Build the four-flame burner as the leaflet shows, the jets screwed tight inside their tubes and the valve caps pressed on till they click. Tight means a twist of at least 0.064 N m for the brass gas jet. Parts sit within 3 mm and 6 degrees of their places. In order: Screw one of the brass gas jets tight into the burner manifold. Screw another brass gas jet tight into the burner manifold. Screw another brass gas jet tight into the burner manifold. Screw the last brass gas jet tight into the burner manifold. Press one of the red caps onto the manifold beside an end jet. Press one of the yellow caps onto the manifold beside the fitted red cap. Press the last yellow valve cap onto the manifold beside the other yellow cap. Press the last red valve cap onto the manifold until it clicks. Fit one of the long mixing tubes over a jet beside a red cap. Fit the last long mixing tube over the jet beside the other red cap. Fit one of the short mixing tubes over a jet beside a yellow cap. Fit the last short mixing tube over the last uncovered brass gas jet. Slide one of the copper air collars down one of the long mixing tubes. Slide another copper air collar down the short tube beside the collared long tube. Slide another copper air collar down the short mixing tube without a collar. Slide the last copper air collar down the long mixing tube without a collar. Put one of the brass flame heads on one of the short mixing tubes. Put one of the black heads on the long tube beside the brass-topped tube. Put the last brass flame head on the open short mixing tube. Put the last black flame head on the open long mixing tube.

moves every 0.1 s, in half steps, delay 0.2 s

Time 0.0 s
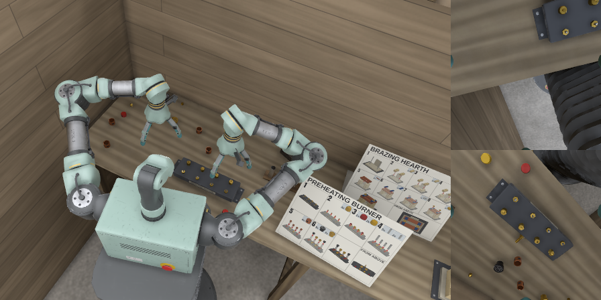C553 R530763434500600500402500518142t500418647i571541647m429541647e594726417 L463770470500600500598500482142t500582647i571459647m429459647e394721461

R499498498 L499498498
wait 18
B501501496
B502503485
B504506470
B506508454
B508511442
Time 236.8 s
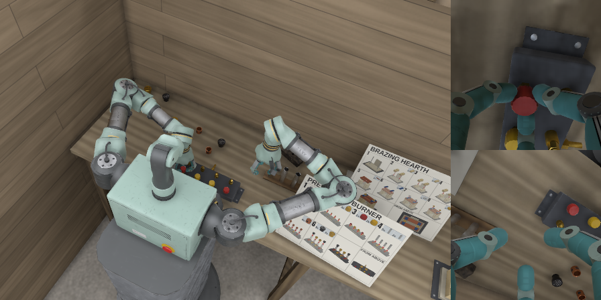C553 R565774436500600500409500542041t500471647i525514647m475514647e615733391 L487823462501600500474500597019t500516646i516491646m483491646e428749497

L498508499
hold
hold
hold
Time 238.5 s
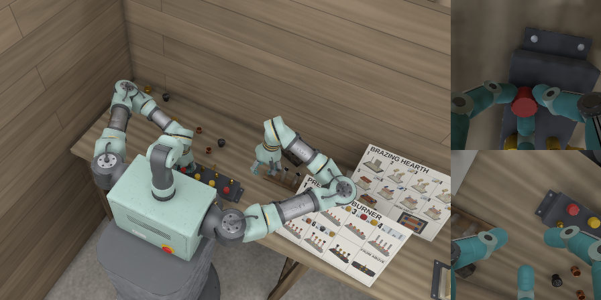C553 R565774436500600500409500542041t500471647i525514647m475514647e615733391 L487825462502600500474500597019t500516646i515491645m483491645e428751496

hold
hold
Lt500493497i491505496m510506495
L498494499t500499500i499500500m501500500
Lt500501500i501499500m499499500
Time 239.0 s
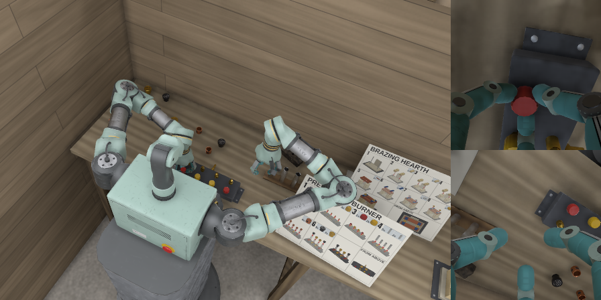C553 R565774436500600500409500542041t500471647i525514647m475514647e615733391 L487825462501600500474500597019t500516646i516491646m483491646e428751496

Lt500503500i502499500m498499500
Lt500504499i503499499m498499499
Lt500506500i504498500m496498500
Lt500505500
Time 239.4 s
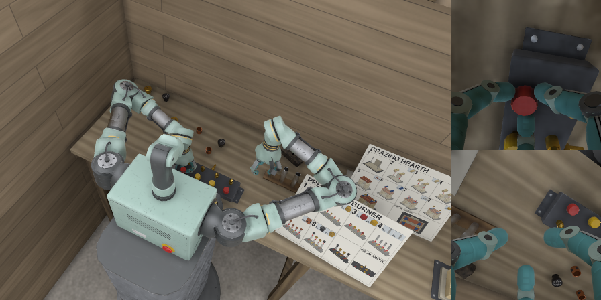C553 R565774436500600500409500542041t500471647i525514647m475514647e615733391 L487825462501600500474500597024t500518646i517489646m481489646e428750496

Lt500504501m498499501
Lt500502500
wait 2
R510502507500494500500t500503499i497498499m503498499 L499478498
R526508518500488500500t500507498i492496497m508496497 L496458501t500505500i505498500m497498500
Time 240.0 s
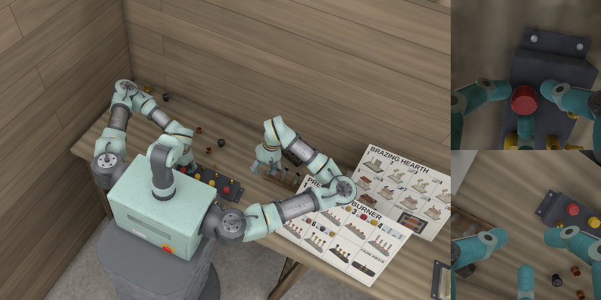C553 R565774436500600500409500542041t500471647i525514647m475514647e615733391 L487824462502600500474500597034t500525646i521488646m477487647e428750496

R549516534500478500500t500502499i497498499m503498499 L487440514
R567524548500470500500t500499501i501501501m499501501 L474434532m497498500
R581532558502462499500 L453440561e418442490
R588540563502460499500 L434446585
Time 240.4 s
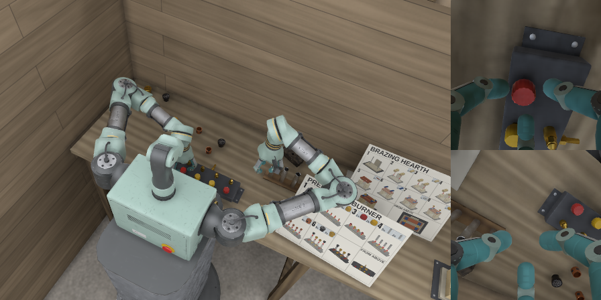C553 R569776439500600500407500536031t500476645i520512645m480512645e616733389 L487819462502600500474500597040t500529646i524486646m476486647e427747497

R589548564501458498500 L420458601499500502500
R588552563501456498500i501500500m499500500 L416462607
R583564560501456498500 L414472609
R577576553502456499500 L414478609
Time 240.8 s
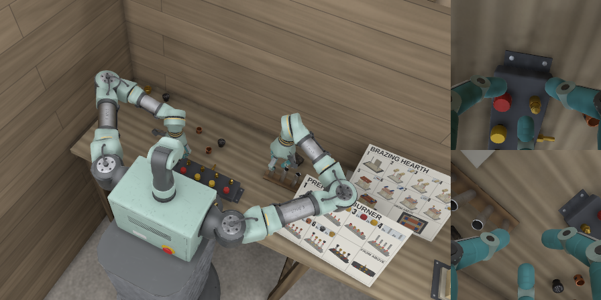C553 R583782449499600500401499515037t500473647i522513646m478513646e616736388 L478810475502600500474500597044t500530646i526485646m474485647e411738494

R562584543502458499500 L418480608
R547588533502462499500 L422482601e441486473
R528576519501470498500 L435486580502500501500
R515558508501478498500 L452490559
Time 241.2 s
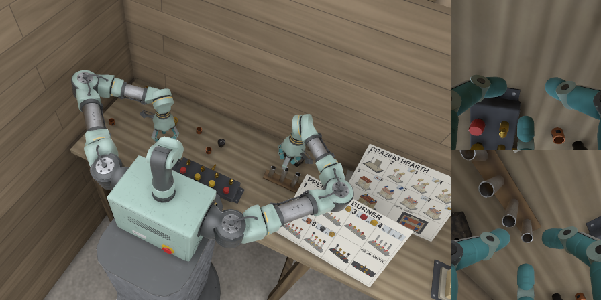C553 R596794459499600500401499490037t500473647i523513646m477513646e616740391 L464806493501600499474501597044t500530646i526485646m474485647e394735488

R504534501 L472494533
R499514498502494499500
hold
hold
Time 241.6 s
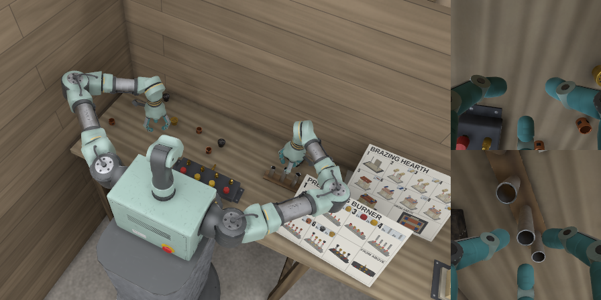C553 R600806461500600500403500475037t500473647i523513646m477513646e615745392 L455805505501600500474501597044t500530646i526485646m474485647e388734485

R499498498
hold
hold
hold
L501498496
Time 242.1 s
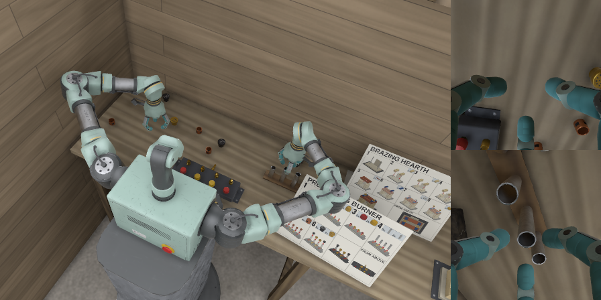C553 R600806462500600500403500474037t500473647i523513646m477513646e616745392 L454805506500600500474500597044t500530646i526485646m474485647e388733485

R501498498
hold
hold
R499498496
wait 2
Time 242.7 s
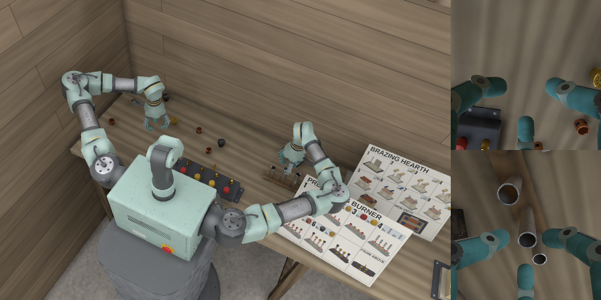C553 R601806461500600500403500474037t500473647i523513646m477513646e616745392 L455805506500600500474500597044t500530646i526485646m474485647e388733485

R497508497t500502499i498499499m502499499
R495520497t500506498i493496498m507496498
R495536497t500502500i498499500m502499500
R498544499500500500500t500504499i495497498m505497498
R499544498t500498501i502501501m498501501
R499536498
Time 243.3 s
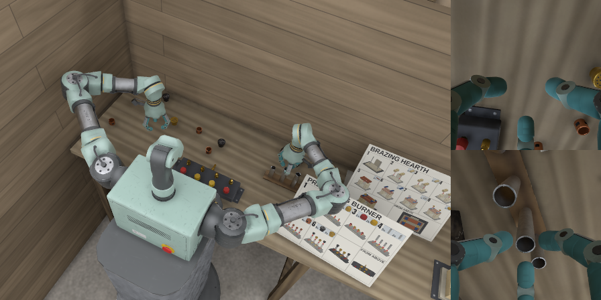C553 R600809461500600500403500474029t500477646i519511645m481511645e616747392 L455805506500600500474500597044t500530646i526485646m474485647e388733485

R499522496t500498501
hold
hold
R499498498t500504500i497498500m503498500
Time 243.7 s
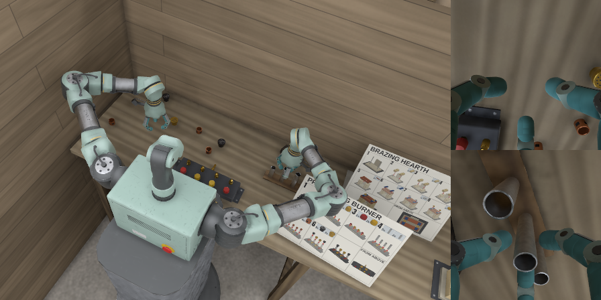C553 R600816461500600500403500474032t500476647i521512646m479512646e615751392 L455805506500600500474500597044t500530646i526485646m474485647e388733485

Rt500505500i496498500m504498500
Rt500505500
Rt500505500i496498500m504498500
Rt500505500i496498500m504498500
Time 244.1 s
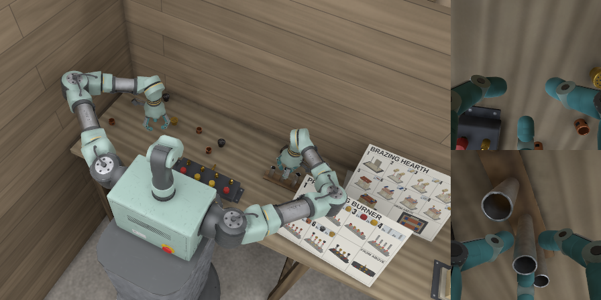C553 R600817461500600500403500474029t500478647i520511646m480511646e615751392 L455805506500600500474500597044t500530646i526485646m474485647e388733485

Rt500505500i496498500m504498500
Rt500501500i499500500m500499500
Rt500504497i495497497m505496497
Rt500509495i490494494m511493494
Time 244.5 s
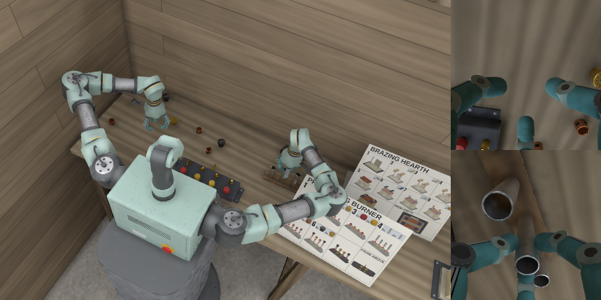C553 R600817461500600500403500474019t500484647i516509647m484510647e615751392 L455805506500600500474500597044t500530646i526485646m474485647e388733485

Rt500512494i487492492m514492492
Rt500511495i488492493
hold
hold
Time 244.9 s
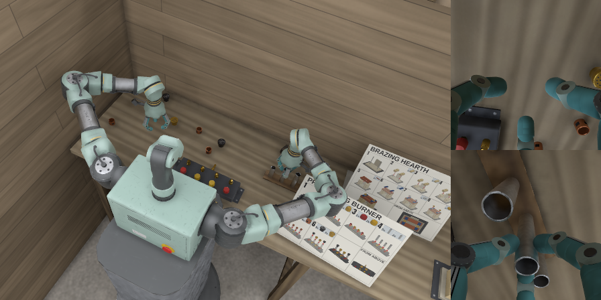C553 R600817461500600500403500474017t500484646i514509646m485509646e615751392 L455805506500600500474500597044t500530646i526485646m474485647e388733485

R499478498i488493494
R499456498t500507497i492495497m509495496
R499422498
R498400499i492495496
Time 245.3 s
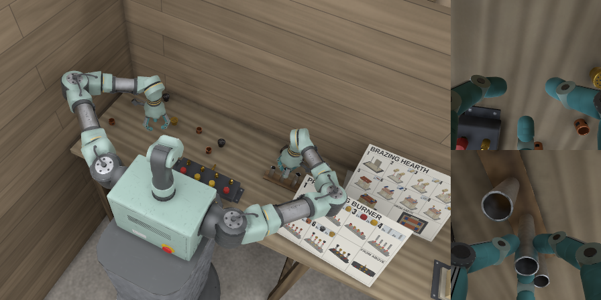C553 R600816461500600500403500474017t500485646i514508646m485508646e615751392 L455805506500600500474500597044t500530646i526485646m474485647e388733485

R491398498t500508496i490494494m511494494
R477412500500498500500t500509496i489493494m512493494
R445438503498496501500t500510495i488493493m513492493
R413458508
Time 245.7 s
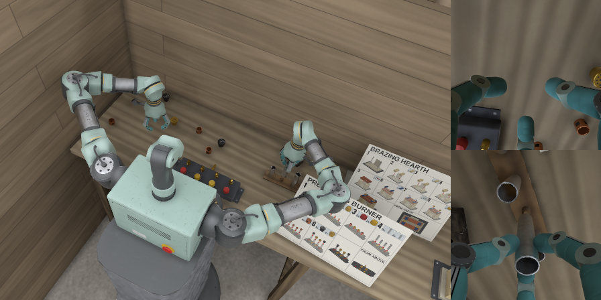C553 R600802461500600500403500474017t500484646i514508646m485509646e616743392 L455805506500600500474500597044t500530646i526485646m474485647e388733485

R384474510500494500500m513493493
R368480512500494500500
R362486512500492500500
R360488512
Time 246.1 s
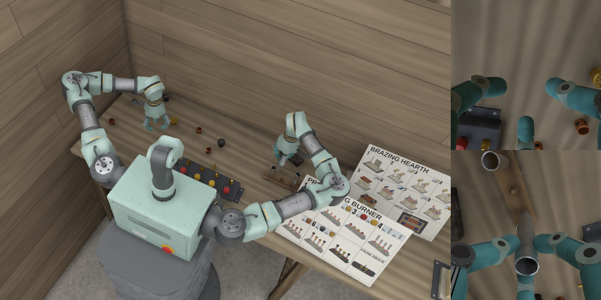C553 R591794462500600500404500473017t500485646i514508646m485508646e613739397 L455805506500600500474500597044t500530646i526485646m474485647e388733485

R360492512500494500500
R360494512501494502500
R362496512501492502500
R362498512
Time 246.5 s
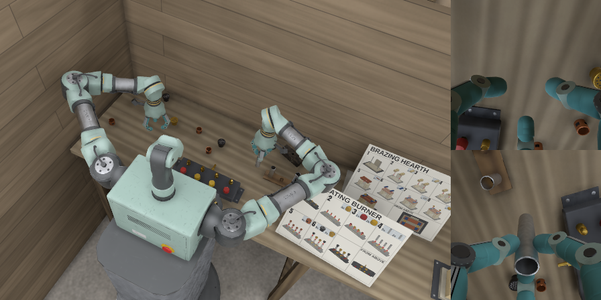C553 R568792465500600500405500469017t500485646i514508646m485509646e607739409 L455805506500600500474500597044t500530646i526485646m474485647e388733485

R362498512500494500500
R362500512500494500500
R362502512500492500500
R362504512
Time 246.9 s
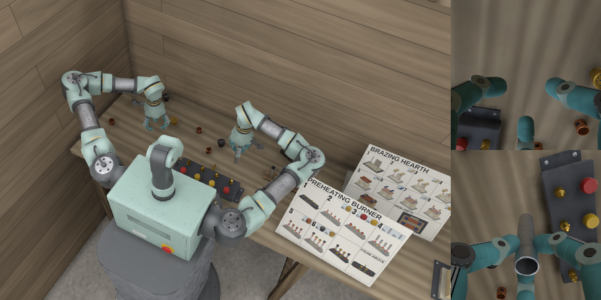C553 R545792467500600500406500466017t500485646i514508646m485509646e596740423 L454805506500600500474500597044t500530646i526485646m474485647e388733485

R362506512501494502500
R364508511501494502500
R368514510501492502500
R378518509
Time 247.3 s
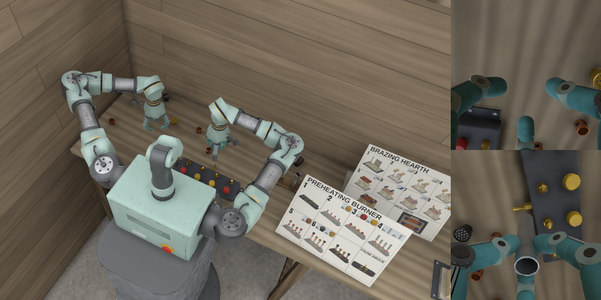C553 R521793470501600500407501462017t500485646i514508646m485509646e580741437 L454805506500600500474500597044t500530646i526485646m474485647e388733485

R404522506
R435522504502498501500
R467516501
R487508497501498502500
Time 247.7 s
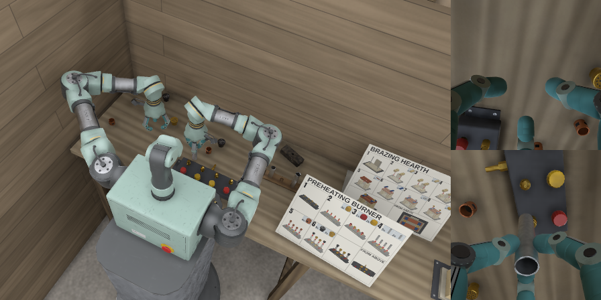C553 R497796472500600499409500459017t500485646i514508646m485509646e562743446 L454805506500600500474500597044t500530646i526485646m474485647e388733485

hold
hold
hold
hold
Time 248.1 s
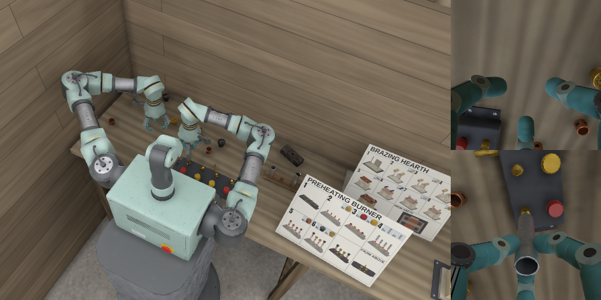C553 R493799473500600500409500458017t500485646i514508646m485509646e559745447 L454805506500600500474500597044t500530646i526485646m474485647e388733485

hold
Ri489492494m514493493
R503496495
hold
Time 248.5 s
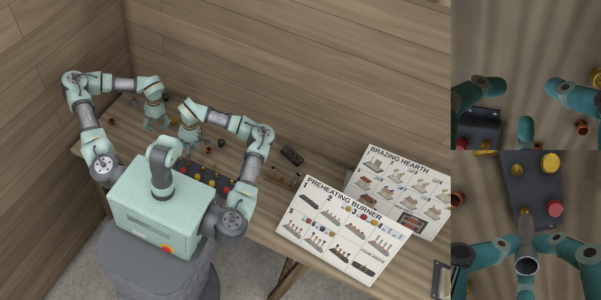C553 R493799473500600500409499458017t500485646i514508646m485509646e558745447 L454805506500600500474500597044t500530646i526485646m474485647e388733485

hold
R503498497
hold
hold
R501500498
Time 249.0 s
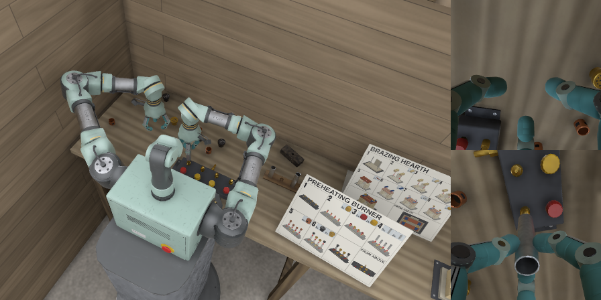C553 R493799472499600500409499458017t500485646i515508646m486509646e559745447 L454805506500600500474500597044t500530646i526485646m474485647e388733485

R501504498
R503508497
R503510497501500502500
R503510497
R501510498
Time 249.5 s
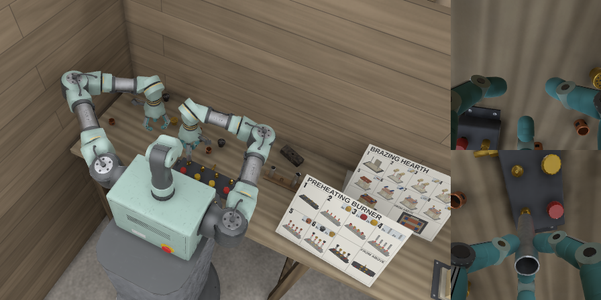C553 R493800473500600500409499458017t500485646i515508646m486509646e559746447 L454805506500600500474500597044t500530646i526485646m474485647e388733485

R501512496
R501512496
R501512496
R501510498i487493493m513492493
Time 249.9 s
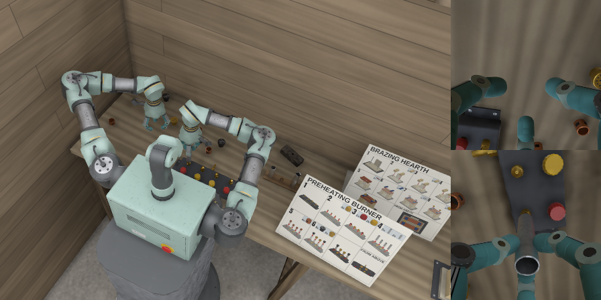C553 R494802473499600500409499458017t500485646i515508646m486509646e560747447 L454805506500600500474500597044t500530646i526485646m474485647e388733485

R501510498
R501512498
R501512498
R501512496
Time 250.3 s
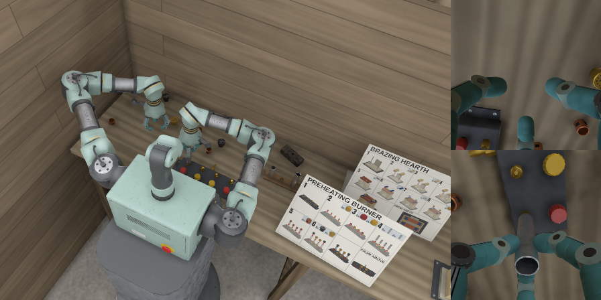C553 R493804473499600500409499458017t500485646i514508646m485509646e560749447 L454805506500600500474500597044t500530646i526485646m474485647e388733485

R501510496
R501510496
R501510498
R501512498
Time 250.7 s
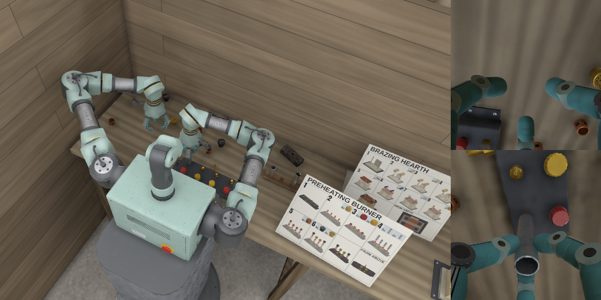C553 R493807472499600500409499458017t500485646i514508646m485509646e560751446 L454805506500600500474500597044t500530646i526485646m474485647e388733485

R501510498
R501508498
R501504498
hold
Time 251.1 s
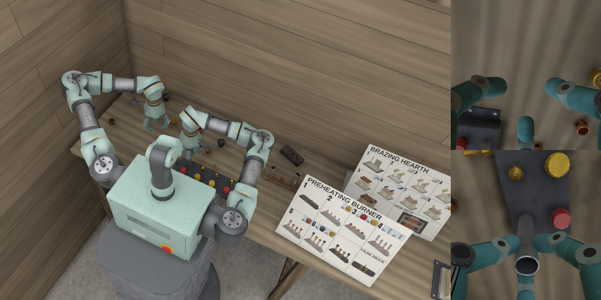C553 R494809473499600500409499458017t500485646i514508646m485509646e560752446 L454805506500600500474500597044t500530646i526485646m474485647e388733485

hold
Rt500505498i494496497m507496497
Rt500499500i500500501m501500500
Rt500498500i501501500m499501500
Rt500497500i502501500m498501500
Rt500497500i503502500m497502500
Rt500497500i503502500m497502500
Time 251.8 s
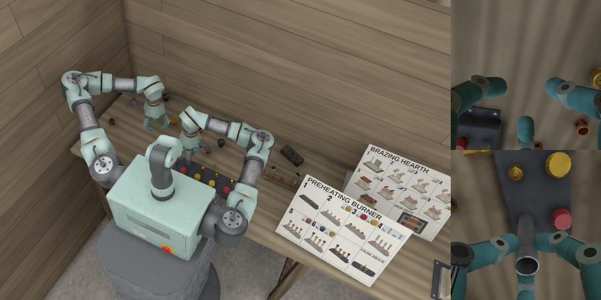C553 R494810473499600500409499458020t500483646i515509647m484509647e560753446 L454805506500600500474500597044t500530646i526485646m474485647e388733485

hold
Rt500498500
Rt500498500i501500500m499500500
Rt500498500i501500500
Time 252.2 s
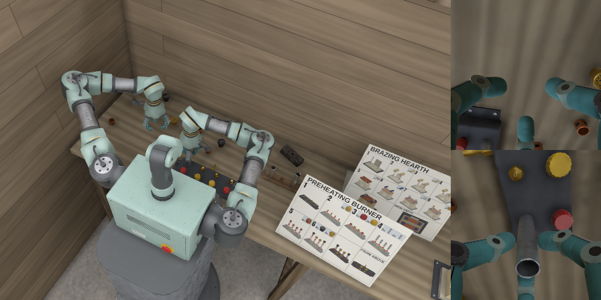C553 R494810473499600500409499458027t500479646i518511646m481511646e560753446 L454805506500600500474500597044t500530646i526485646m474485647e388733485

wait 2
R501476496
R501456496t500496500i504502500m497502500
R507432496
R519422495
R551426490
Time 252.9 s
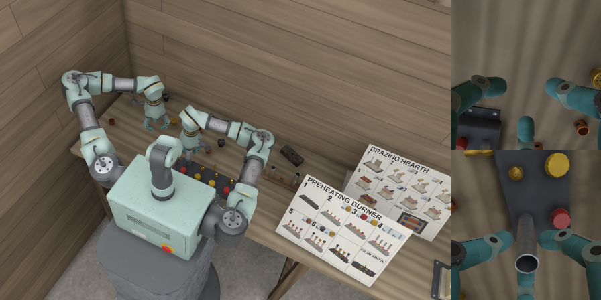C553 R494808472499600500409499458031t500476646i520512646m480512646e560751446 L454805506500600500474500597044t500530646i526485646m474485647e388733485

R587438486
R619456481e597478454
R635468479e612482440
R641478475e612490431
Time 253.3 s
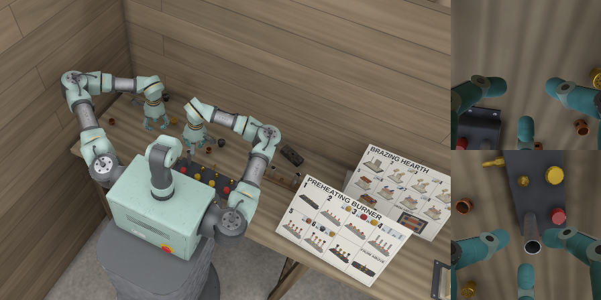C553 R498797472499600500409499458037t500473646i523513646m477513647e566743444 L454805506500600500474500597044t500530646i526485646m474485647e388733485

R642484475
R641490475501500498500
R641494477
R643496477
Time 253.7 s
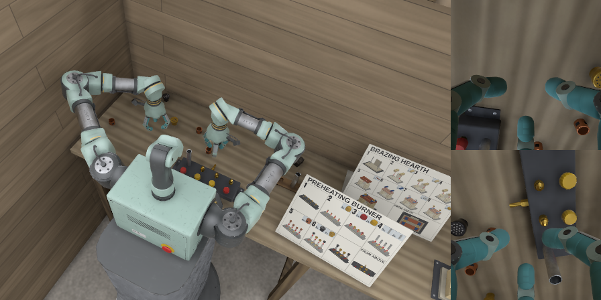C553 R523792468498600500409498458037t500473646i523513646m477513647e585740433 L455805506500600500474500597044t500530646i526485646m474485647e388733485

R643498477
R643502477
R643506477
R643508477
